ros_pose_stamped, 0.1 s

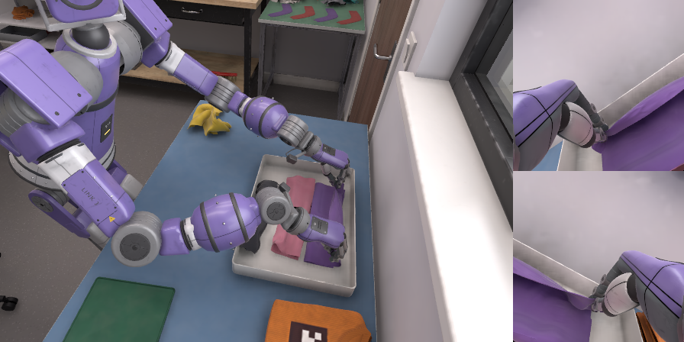R 678 -105 61, 31 8 -95, 95 -3 31, 0, tips 12 42 125, 22 49 125, 3 49 126, -13 47 121. L 680 138 55, 31 0 -95, -95 1 -31, 0, tips 14 -39 125, 21 -49 125, 4 -46 125, -12 -47 122. Base. Camera 573 -595 762, -14 71 -69, 97 23 3
right_pose: {position: {x: 0.6781, y: -0.1048, z: 0.0615}, orientation: {x: 0.705, y: 0.690, z: 0.140, w: 0.081}}
right_gripper: {position: 0.0000}
right_thumb: {thumb_x: 0.0124, thumb_y: 0.0417, thumb_z: 0.1245}
right_index: {index_x: 0.0216, index_y: 0.0488, index_z: 0.1252}
right_middle: {middle_x: 0.0028, middle_y: 0.0490, middle_z: 0.1264}
right_ring: {ring_x: -0.0125, ring_y: 0.0470, ring_z: 0.1212}
left_pose: {position: {x: 0.6797, y: 0.1385, z: 0.0547}, orientation: {x: -0.696, y: 0.701, z: -0.110, w: 0.109}}
left_gripper: {position: 0.0000}
left_thumb: {thumb_x: 0.0136, thumb_y: -0.0390, thumb_z: 0.1248}
left_index: {index_x: 0.0215, index_y: -0.0485, index_z: 0.1251}
left_middle: {middle_x: 0.0039, middle_y: -0.0457, middle_z: 0.1246}
left_ring: {ring_x: -0.0123, ring_y: -0.0473, ring_z: 0.1217}
base: {forward: 0.0000, left: 0.0000, turn_left: 0.000}

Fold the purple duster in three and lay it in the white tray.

right_pose: {position: {x: 0.6685, y: -0.1049, z: 0.0566}, orientation: {x: 0.703, y: 0.689, z: 0.148, w: 0.091}}
right_thumb: {thumb_x: 0.0202, thumb_y: 0.0812, thumb_z: 0.1019}
right_index: {index_x: 0.0180, index_y: 0.0258, index_z: 0.1131}
right_middle: {middle_x: 0.0057, middle_y: 0.0344, middle_z: 0.1178}
right_ring: {ring_x: -0.0125, ring_y: 0.0468, ring_z: 0.1211}
left_pose: {position: {x: 0.6721, y: 0.1382, z: 0.0528}, orientation: {x: -0.695, y: 0.699, z: -0.120, w: 0.117}}
left_thumb: {thumb_x: 0.0207, thumb_y: -0.0789, thumb_z: 0.1026}
left_index: {index_x: 0.0181, index_y: -0.0251, index_z: 0.1126}
left_middle: {middle_x: 0.0052, middle_y: -0.0354, middle_z: 0.1187}
left_ring: {ring_x: -0.0123, ring_y: -0.0475, ring_z: 0.1217}
